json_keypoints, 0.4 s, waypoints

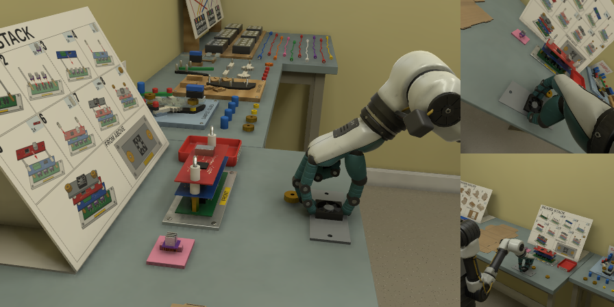R 458 -257 19, 0 0 -100, 99 -15 0, 36, tips 15 19 125, 24 70 125, 7 70 125, -11 42 56, -22 41 51. Base. Camera 613 376 372, -1 -92 -40, -100 -1 3
{"arm": {"points": [457.6, -256.6, 138.7, 429.9, -252.3, 18.7, 485.4, -260.9, 18.7], "thumb": [15.1, 19.0, 124.6], "index": [23.7, 70.0, 125.5], "middle": [6.6, 70.3, 125.4], "ring": [-10.5, 42.2, 56.1], "little": [-22.0, 41.5, 50.6]}, "base": [0.0, 0.0, 0.000]}

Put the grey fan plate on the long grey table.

{"arm": {"points": [458.1, -256.5, 146.4, 421.9, -250.9, 26.5, 494.1, -262.0, 26.4], "thumb": [15.0, 11.9, 124.6], "index": [23.8, 80.4, 125.5], "middle": [6.6, 79.7, 125.4], "ring": [-9.5, 39.2, 59.1], "little": [-21.0, 39.5, 55.6]}, "base": [0.1, 0.0, 0.000]}
